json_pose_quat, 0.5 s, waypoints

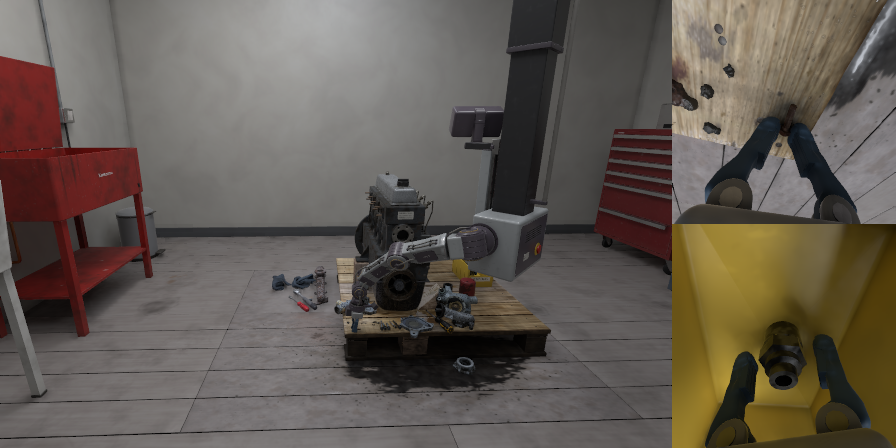R 367 -555 38, 8 -3 -100, 32 95 0, 52. L 471 316 14, 6 7 -100, -77 64 0, 9. Base. Camera -446 1326 854, 69 -67 -27, -70 -71 0
{"right": {"position": [0.367, -0.555, 0.038], "rotation": [0.042, 0.161, 0.986, -0.006], "gripper": 0.052}, "left": {"position": [0.471, 0.316, 0.014], "rotation": [0.045, -0.426, 0.904, 0.019], "gripper": 0.009}, "base": [0.000, 0.000, 0.000]}

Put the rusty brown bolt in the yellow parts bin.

{"right": {"position": [0.366, -0.556, 0.102], "rotation": [0.040, 0.157, 0.987, -0.008]}, "left": {"position": [0.414, 0.243, 0.117], "rotation": [0.031, -0.277, 0.960, 0.035], "gripper": 0.000}}
